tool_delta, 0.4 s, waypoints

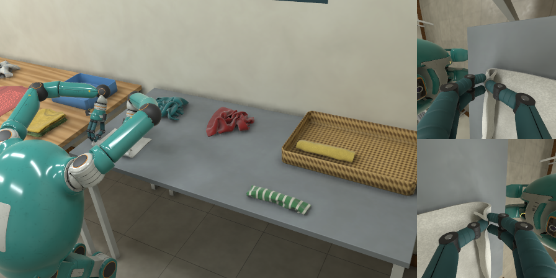R -496 1106 1604, -29 84 -46, -41 -55 -73, 0, tips 0 -6 143, 12 9 145, -12 8 145. L -667 1105 1701, -27 84 -47, 42 54 73, 0, tips 0 7 142, 12 -9 145, -12 -8 145. Base. Camera 1153, -5 56 82, 100 10 0

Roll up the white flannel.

R500493505479500501500t500516491i500484493m500484492 L500507506522499500500t500483490i500515492m500515493 B500500500
